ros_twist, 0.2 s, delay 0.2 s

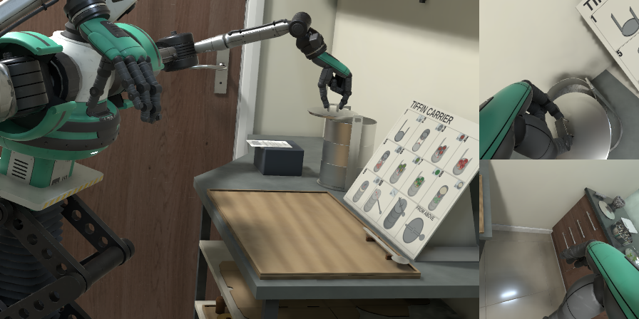R 327 -335 311, -1 0 -100, 98 -18 -1, 96, tips 15 -12 123, 21 106 124, 4 106 125, -13 107 122, -28 104 102. L 505 571 217, 1 2 -100, -91 -42 -1, 11, tips 15 -28 124, 15 -64 125, 6 -45 63, -10 -42 56, -22 -42 51. Base. Camera 838 -1458 535, -26 94 -23, 95 29 8

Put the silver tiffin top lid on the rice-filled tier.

right_twist: {linear: {x: 0.000, y: 0.000, z: 0.000}, angular: {x: 0.00, y: 0.00, z: 0.00}}
right_gripper: {position: 0.096}
right_thumb: {thumb_x: 0.000, thumb_y: 0.000, thumb_z: 0.000}
right_index: {index_x: 0.000, index_y: 0.000, index_z: 0.000}
right_middle: {middle_x: 0.000, middle_y: 0.000, middle_z: 0.000}
right_ring: {ring_x: 0.000, ring_y: 0.000, ring_z: 0.000}
right_little: {little_x: 0.000, little_y: 0.000, little_z: 0.000}
left_twist: {linear: {x: 0.075, y: 0.033, z: -0.001}, angular: {x: 0.00, y: 0.00, z: 0.00}}
left_gripper: {position: 0.000}
left_thumb: {thumb_x: 0.000, thumb_y: 0.000, thumb_z: 0.000}
left_index: {index_x: 0.000, index_y: 0.000, index_z: 0.000}
left_middle: {middle_x: 0.000, middle_y: 0.000, middle_z: 0.000}
left_ring: {ring_x: 0.000, ring_y: 0.000, ring_z: 0.000}
left_little: {little_x: 0.000, little_y: 0.000, little_z: 0.000}
cmd_vel: {linear: {x: 0.000, y: 0.000}, angular: {z: 0.00}}
